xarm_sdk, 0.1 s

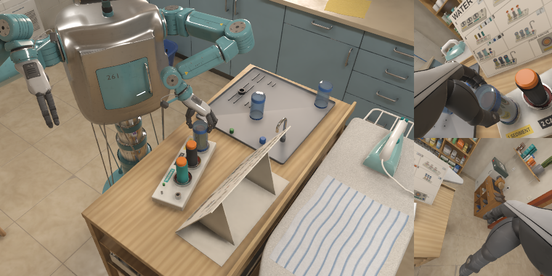R 442 -273 443, 0 0 -100, 100 0 0, 96, tips 15 -12 123, 21 106 124, 4 106 125. L 402 190 144, 1 -1 -100, -62 -78 0, 55, tips 15 -11 124, 24 -81 125, 6 -81 126. Base. Camera 1342 -221 1142, -63 29 -72, 43 90 0
right.set_servo_cartesian([442.3, -273.0, 443.0, 179.9, -0.1, 90.1])
right.set_gripper_position(850)
right.move_thumb(15.0, -12.0, 123.1)
right.move_index(21.2, 105.6, 124.3)
right.move_middle(4.0, 106.3, 125.3)
left.set_servo_cartesian([401.7, 189.5, 143.9, -179.9, -0.9, -38.4])
left.set_gripper_position(487)
left.move_thumb(15.2, -11.1, 124.4)
left.move_index(24.1, -81.0, 125.3)
left.move_middle(6.2, -81.1, 125.6)
base.move(0.0, 0.0, 0.0)

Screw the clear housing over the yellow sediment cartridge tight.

right.set_servo_cartesian([442.3, -272.8, 443.1, 179.9, 0.0, 90.1])
left.set_servo_cartesian([401.9, 190.4, 143.9, -179.9, -0.9, -50.9])
left.set_gripper_position(329)
left.move_thumb(16.2, -28.1, 122.4)
left.move_index(23.1, -75.0, 124.3)
left.move_middle(6.1, -75.1, 123.6)
base.move(0.0, 0.1, 0.0)
